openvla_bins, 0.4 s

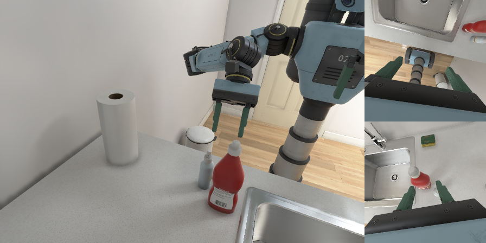R 115 21 527, -22 97 -12, -96 -20 21, 54. L 419 -51 470, -6 85 53, -92 -26 30, 110. Camera 506, 6 -85 -53

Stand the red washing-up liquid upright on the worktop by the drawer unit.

145 110 105 128 128 128 125 128 128 128 128 128 128 255
